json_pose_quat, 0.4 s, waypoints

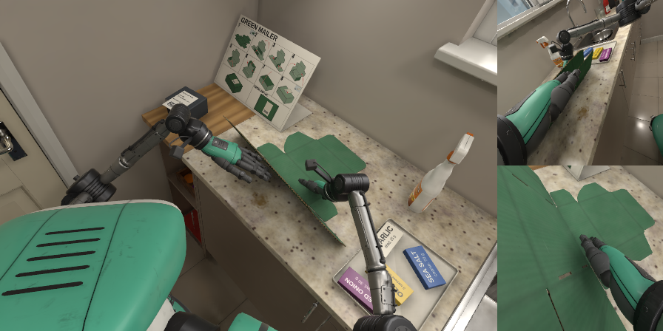R 541 -182 946, -39 32 -86, 92 15 -36, 29, tips 55 104 74, 27 143 97, 4 153 102, -18 145 97, -40 121 88. L 454 12 1056, -9 -21 -97, -34 92 -17, 28, tips 55 -104 74, 27 -143 97, 5 -150 106, -17 -140 103, -40 -123 85. Base. Camera 6 -211 1708, 61 24 -76, 42 -90 5
{"right": {"position": [0.541, -0.182, 0.946], "rotation": [0.260, -0.652, -0.712, 0.012], "gripper": 0.029, "thumb": [0.055, 0.104, 0.074], "index": [0.027, 0.143, 0.097], "middle": [0.004, 0.153, 0.102], "ring": [-0.018, 0.145, 0.097], "little": [-0.040, 0.121, 0.088]}, "left": {"position": [0.454, 0.012, 1.056], "rotation": [0.061, 0.167, -0.979, 0.099], "gripper": 0.028, "thumb": [0.055, -0.104, 0.074], "index": [0.027, -0.143, 0.097], "middle": [0.005, -0.150, 0.106], "ring": [-0.017, -0.140, 0.103], "little": [-0.040, -0.123, 0.085]}, "base": [0.000, 0.000, 0.000]}

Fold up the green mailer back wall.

{"right": {"position": [0.528, -0.196, 0.982], "rotation": [0.277, -0.653, -0.705, 0.026], "gripper": 0.028, "thumb": [0.056, 0.103, 0.075], "middle": [0.003, 0.152, 0.104], "ring": [-0.020, 0.142, 0.101], "little": [-0.040, 0.122, 0.086]}, "left": {"position": [0.445, 0.046, 1.041], "rotation": [0.033, 0.134, -0.984, 0.116], "middle": [0.005, -0.153, 0.102], "ring": [-0.018, -0.145, 0.097]}}
